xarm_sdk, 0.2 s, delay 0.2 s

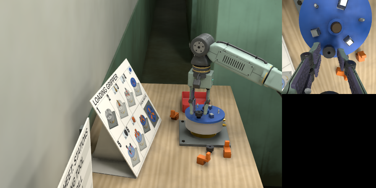R 606 330 994, -1 0 -100, -100 -5 1, 34. Base. Camera 291 1678 1656, 34 -85 -40, -93 -38 0
arm.set_servo_cartesian([605.6, 330.2, 994.4, 179.5, 0.0, -87.3])
arm.set_gripper_position(241)
base.move(0.0, 0.0, 0.0)

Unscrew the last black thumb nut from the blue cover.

arm.set_servo_cartesian([605.5, 329.8, 988.9, 179.5, 0.0, -87.3])
arm.set_gripper_position(121)
base.move(-0.1, 0.2, 0.0)
